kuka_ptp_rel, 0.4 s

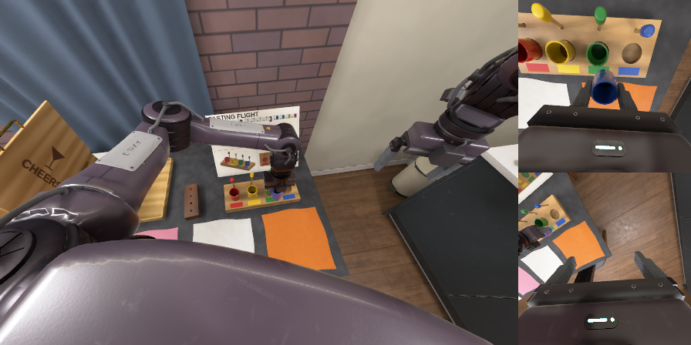R joints -28 135 37 115 -71 35 146, 438 -267 405, 0 0 -100, 0 -100 0, 110. L joints 78 15 -102 84 -74 -11 0, 456 27 121, 1 0 -100, 36 -93 0, 45. Torso joints 852. Base. Camera 125 16 750, 53 14 -84, 25 -97 0

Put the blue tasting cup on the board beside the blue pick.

L: PTP_REL {A1 -0.19, A2 -10.64, A3 -0.92, A4 -20.19, A5 1.56, A6 5.05, A7 -8.73}
L: GRIP(40.7)
